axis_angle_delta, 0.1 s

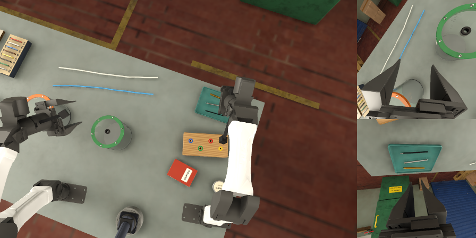R 479 -294 130, 46 11 -88, -10 99 7, 22. L 365 239 176, 50 -33 -80, -86 -33 -40, 75. Camera 245 -153 997, 19 3 -98, 16 -99 0

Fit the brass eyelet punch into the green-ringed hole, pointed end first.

right position: 1.3 0.5 -0.5; rotation: -0.66 0.10 0.74 8.2
